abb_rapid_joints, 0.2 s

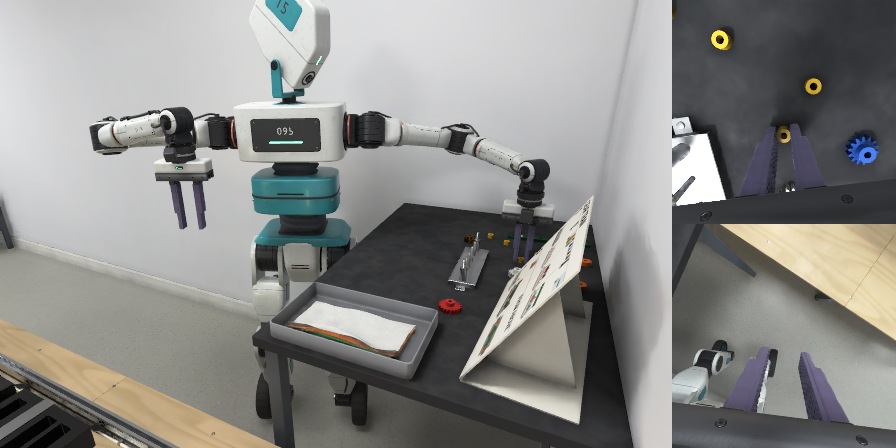R joints 94 51 -80 120 99 -100 67, 382 -204 183, 0 -1 -100, 4 -100 1, 40. L joints 108 117 -114 86 -98 82 -50, 183 686 14, 0 0 -100, 36 93 0, 17. Torso joints 393. Base. Camera 1315 287 538, -93 -12 -35, -11 99 -3
T_ROB_R: MoveAbsJ [94.2,51.3,-80.2,119.6,98.5,-100.3,67.0], vmax, fine, tool0;
T_ROB_R: g_MoveTo 39.5;
T_ROB_L: MoveAbsJ [108.4,117.2,-114.4,85.7,-97.6,81.5,-50.2], vmax, fine, tool0;
T_ROB_L: g_MoveTo 16.7;
Set_torso [392.9];
Set_base [0.0,0.0,0.0];

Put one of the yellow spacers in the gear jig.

T_ROB_R: MoveAbsJ [94.2,51.4,-80.2,119.6,98.5,-100.3,66.9], vmax, fine, tool0;
T_ROB_L: MoveAbsJ [106.8,117.6,-109.4,87.2,-97.4,85.2,-49.9], vmax, fine, tool0;
T_ROB_L: g_MoveTo 0.3;
